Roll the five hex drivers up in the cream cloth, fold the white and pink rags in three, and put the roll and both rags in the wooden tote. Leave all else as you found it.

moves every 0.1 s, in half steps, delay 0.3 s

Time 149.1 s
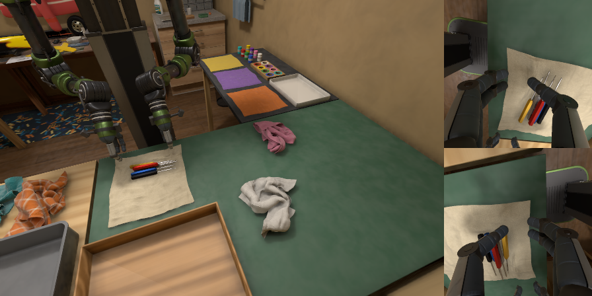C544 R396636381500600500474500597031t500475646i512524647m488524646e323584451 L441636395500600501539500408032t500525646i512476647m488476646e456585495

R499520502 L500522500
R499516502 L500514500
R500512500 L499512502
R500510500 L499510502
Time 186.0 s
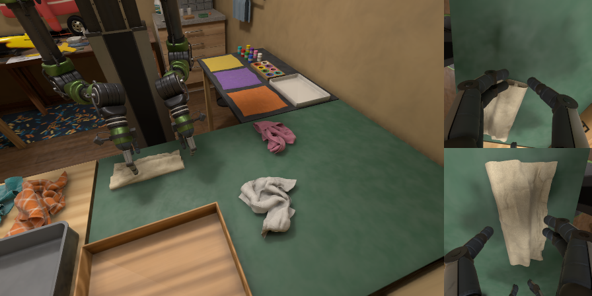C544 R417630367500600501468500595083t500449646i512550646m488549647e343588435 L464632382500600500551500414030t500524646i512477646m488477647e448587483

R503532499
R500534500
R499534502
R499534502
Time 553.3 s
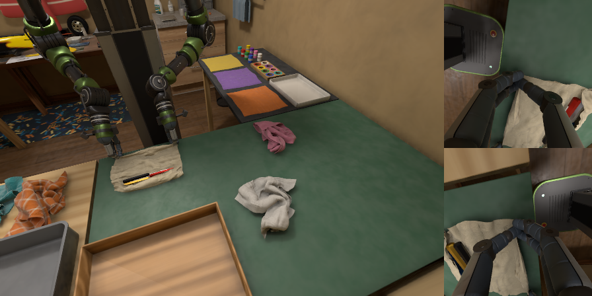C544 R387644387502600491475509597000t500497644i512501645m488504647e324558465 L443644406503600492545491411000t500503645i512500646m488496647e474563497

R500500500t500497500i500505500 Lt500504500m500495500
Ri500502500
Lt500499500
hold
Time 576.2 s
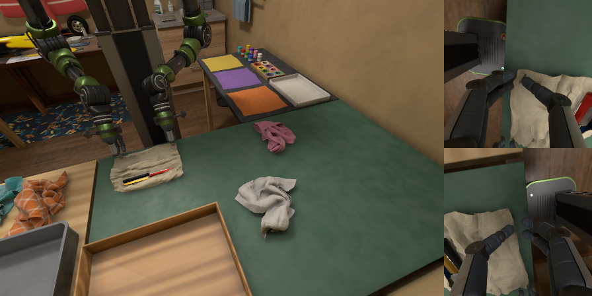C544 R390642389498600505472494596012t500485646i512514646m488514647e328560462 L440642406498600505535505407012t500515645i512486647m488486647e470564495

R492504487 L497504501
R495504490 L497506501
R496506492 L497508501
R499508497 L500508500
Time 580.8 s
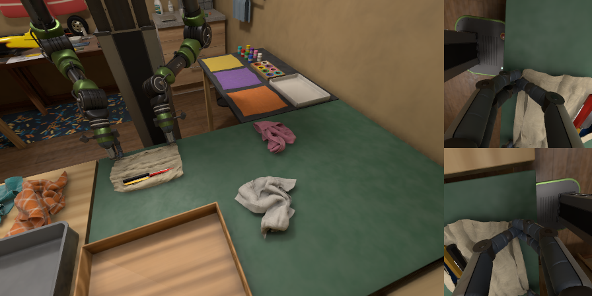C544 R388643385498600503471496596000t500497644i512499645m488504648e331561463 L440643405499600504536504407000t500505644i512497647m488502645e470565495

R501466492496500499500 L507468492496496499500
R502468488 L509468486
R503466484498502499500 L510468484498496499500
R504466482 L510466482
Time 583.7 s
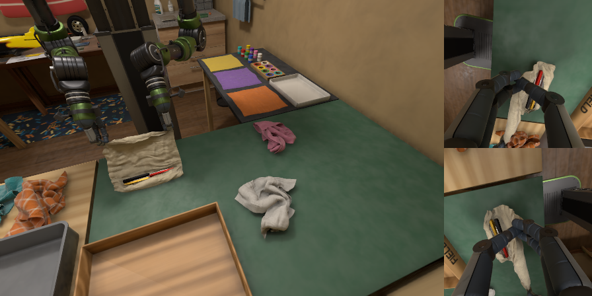C544 R392612373500600500476500597000t500497644i512499645m488504648e336563460 L446612391500600500542500409000t500505644i512497647m488502646e465566489

R515486450 L519486452
R513488458 L516488459
R509492467 L513492469
R505494480 L509496482
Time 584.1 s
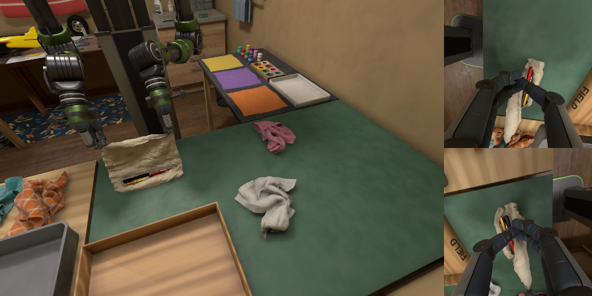C544 R395608364500600500476500597000t500497644i512499645m488504648e342566453 L449608383500600501542501409000t500505644i512497647m488502646e462568482

hold
hold
hold
R499498497 L503498499
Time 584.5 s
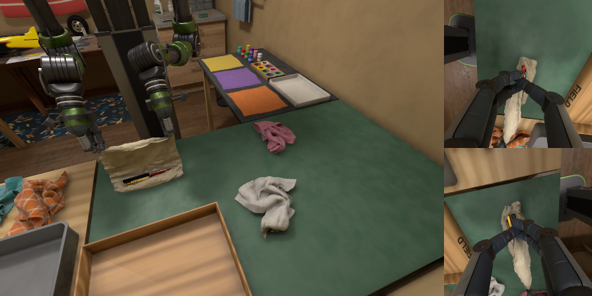C544 R396607359500600500476500597000t500497644i512499645m488504648e346567448 L451607377500600501542501409000t500505644i512497647m488502646e460568477

R500494494 L503498497
R503490491 L503496491
R504488489 L504494489
R507486487 L505492485
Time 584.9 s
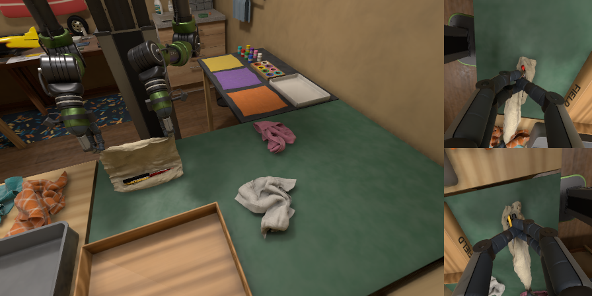C544 R396607359500600500476500597000t500497644i512499645m488504648e346567448 L451607377500600500542500409000t500505644i512497647m488502646e460568476

R507484486 L505492485
R507482486 L505492485
R507484486 L505492485
R505486487 L505492487
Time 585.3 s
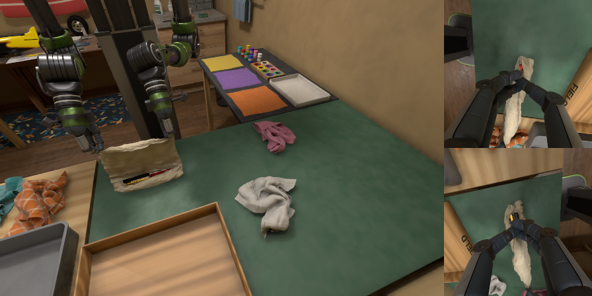C544 R397605357500600500476500597000t500497644i512499645m488504648e348567446 L452606375500600501542501409000t500505644i512497647m488502645e460568474

R504488489 L503494491
L502496494
hold
hold
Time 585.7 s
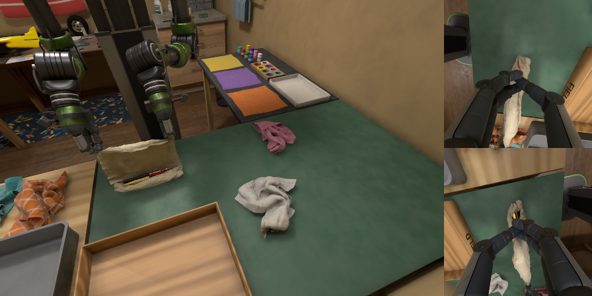C544 R399603354500600500476500597000t500497644i512499645m488504648e350568443 L453605372500600501542501409000t500505644i512497647m488502645e459568471

hold
hold
hold
hold
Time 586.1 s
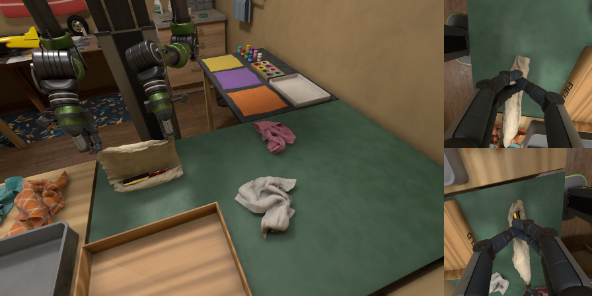C544 R399602353500600500476500597000t500497644i512499645m488504648e350568442 L453605371500600500542500409000t500505644i512497647m488502645e459568470

R500498500 L502498501
R500496500 L502496501
R501492498 L501492498
R501490496 L501490496
R502488494 L502490494
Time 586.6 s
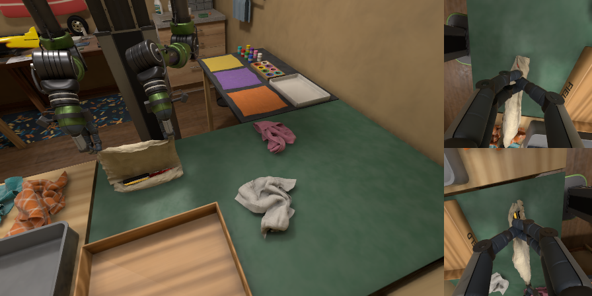C544 R399602353500600500476500597000t500497644i512499645m488504648e350568442 L453605371500600500542500409000t500505644i512497647m488502645e459568470

R502488494 L504490495
R502488494 L504490495
R501488496 L502488494
R501490496 L501490496
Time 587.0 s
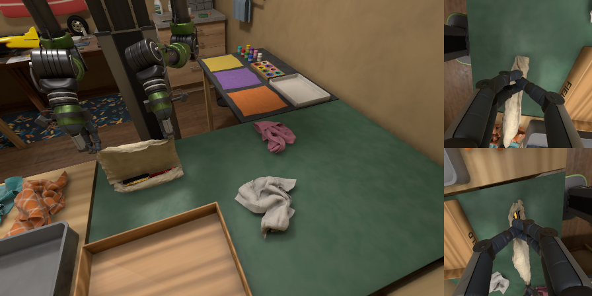C544 R399601353500600500476500597000t500497644i512499645m488504648e351568441 L453604371500600500542500409000t500505644i512497647m488502645e459568469

R501492498 L501492498
R501494498
L502496501
hold
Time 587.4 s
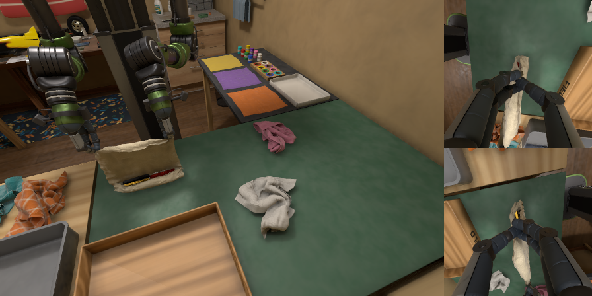C544 R400599351500600500476500597000t500497644i512499645m488504648e352568439 L453602369500600501542500409000t500505644i512497647m488502645e458568468

hold
hold
hold
R501502496 L501504496498500499500
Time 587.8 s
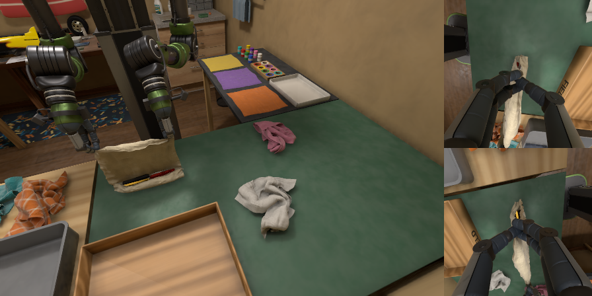C544 R400598351500600500476500597000t500497644i512499645m488504648e352568439 L454602369500600500542500409000t500505644i512497647m488502645e458568467

R503506491498500499500 L503508491
R505512479496498499500 L507514481496500499500
R508518471494498498500 L510518476496500499500
R511520462494498498500 L513522469494500498500
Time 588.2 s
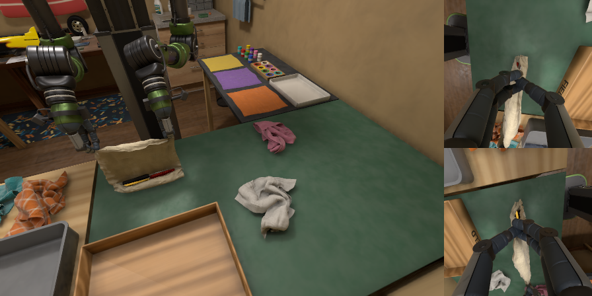C544 R400599351500600500476500597000t500497644i512499645m488504648e352568438 L454602369500600500542500409000t500505644i512497647m488502645e458568467

R515522457492498499500 L514522460492500497500
R517522451492498499500 L516522455492500497500
R519522445492500497500 L518522449492500497500
R518526443492500497500 L518524449492500497500
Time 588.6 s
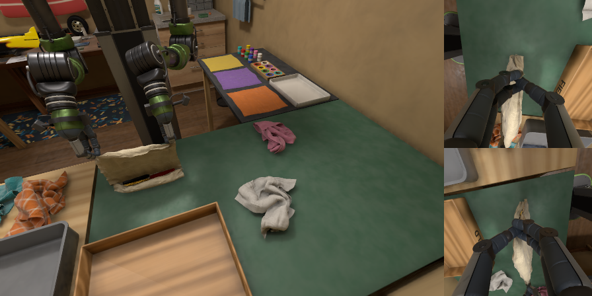C544 R401601346501600498475503597000t500497644i512499645m488504648e354568436 L455605365501600498542498409000t500505644i512497647m488502645e458568465

R518528443491500497500 L519526447491500497500
R517532445491500497500 L517530451491500497500
R518536449491500497500 L517534453491500497500
R517540451491500497500 L517538457491500497500
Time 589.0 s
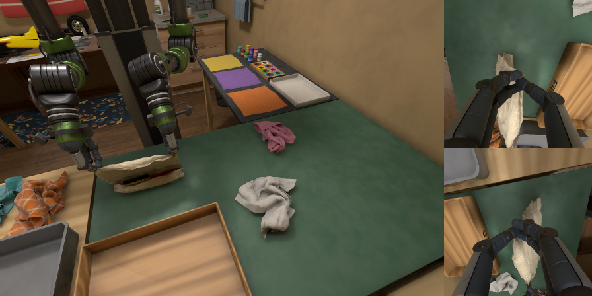C544 R404605337502600494475507597000t500497644i512499645m488504648e357568431 L458609357502600495542494409000t500505644i512497647m488502645e458568461

R516544455491500497500 L516540459491500497500
R515548457492500497500 L514544460491500497500
R514550460492500497500 L513548464492500497500
R511552463492500497500 L512550466492500497500
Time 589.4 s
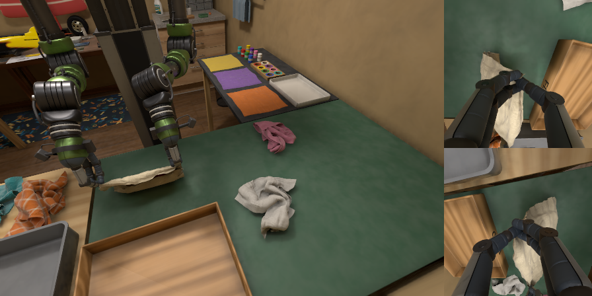C544 R407611328503599489475511596000t500497644i512499645m488504648e359568426 L461614348504599490541489410000t500505644i512497647m488502645e458567456

R509554467491500497500 L511550470492500497500
R508556471491500497500 L509552475491500497500
R508558477491500497500 L507552479
R507556481492500497500 L508552484492500497500
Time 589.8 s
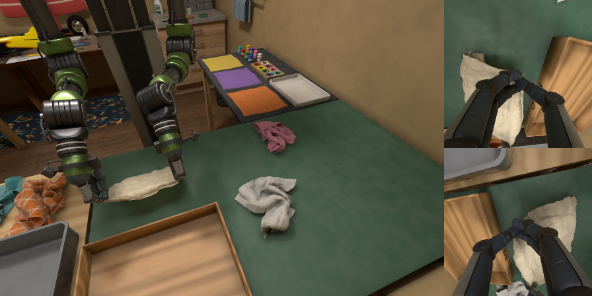C544 R410620321505599485475516596000t500497644i512499645m488504648e361567422 L463622341505599486541485410000t500505644i512496647m488502645e458566452

R506554483492500497500 L507550487492500497500
R504552489494500498500 L505548491492500497500
R501548492494500498500 L503544492492500497500
R501542496494500498500 L502538494
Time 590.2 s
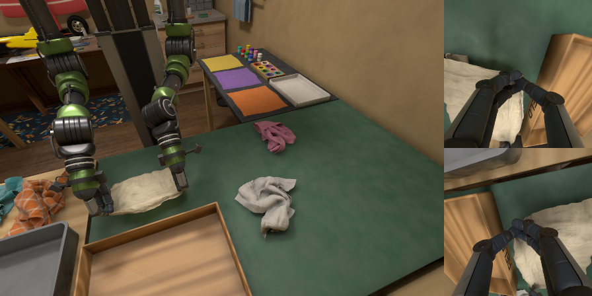C544 R411629316506598480475521595000t500497644i512499645m488504648e363567419 L464631337506598482541481411000t500505644i512496647m488502645e458566449

R501534496494500498500 L501532496496500499500
R501528498 L503526499496500499500
R500522500496500499500 L503520499
R499516502 L503514499
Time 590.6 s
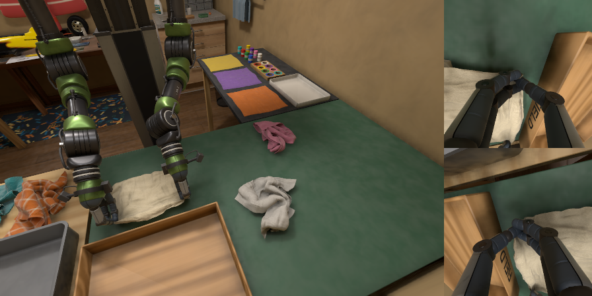C544 R412638314507597478475524594000t500497644i512499645m488504648e364566417 L465638335508597478541477412000t500505644i512496647m488502645e458565447

R499510502 L501508498
L500506500498498499500
L499502502
hold
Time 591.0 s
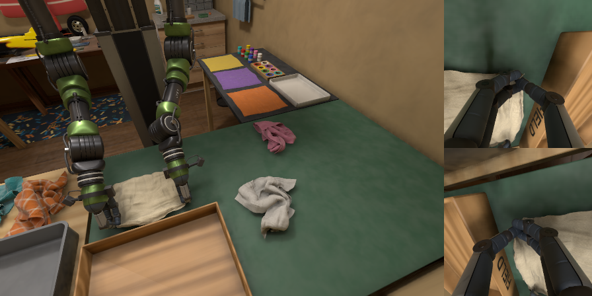C544 R412642314508597476475526593000t500497644i512499645m488504648e364566416 L465642335508597476540475412000t500505644i512496647m488502645e458565445

hold
hold
hold
hold
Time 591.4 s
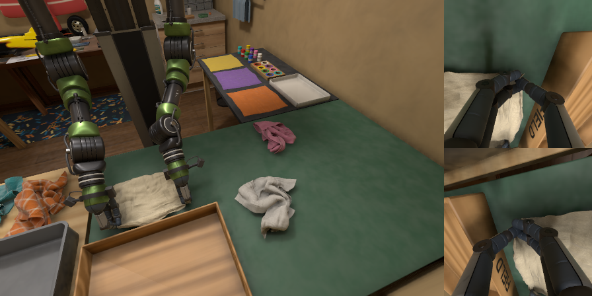C544 R412643314508597475476526593000t500497644i512499645m488504648e365566416 L465643334509597476541474412000t500505644i512496647m488502645e457565445

R499500502t500523486i500484490m500477487 Lt500477486i500521488m500516490
R499500504t500512492i500493495m500487492 L499498504499502502500t500487492i500511493m500507495
Rt500496499i500508500m500503497 L499500504t500503499i500496498m500491500
R498500506t500487501i500515501m500511499 L499500504t500512502i500488500m500486501
Rt500485502i500515501m500512499 Lt500514502i500487500m500483501
Rm500511501 Lm500488501
Rt500495501m500505501 Lt500504501i500496501
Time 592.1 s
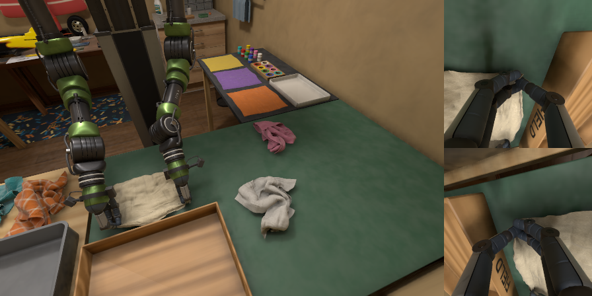C544 R412643314508597475475526593000t500496643i512501645m488505647e364566416 L465643335508597476541475412000t500505643i512496646m488499645e458565445

Rt500500501i500502501m500501501 Li500499500
Rt500501500 L499498502t500499500
Rm500499500
hold
